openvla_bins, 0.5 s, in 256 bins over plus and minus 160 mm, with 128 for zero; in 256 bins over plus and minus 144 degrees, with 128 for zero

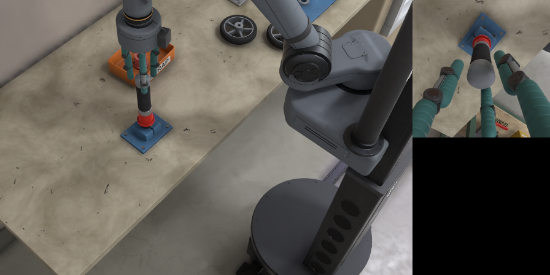R -158 -147 1380, -5 57 82, 77 -50 40, 50. Base. Camera 2064, 4 -57 -82

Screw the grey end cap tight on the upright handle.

128 128 128 128 127 127 48 128 128 128
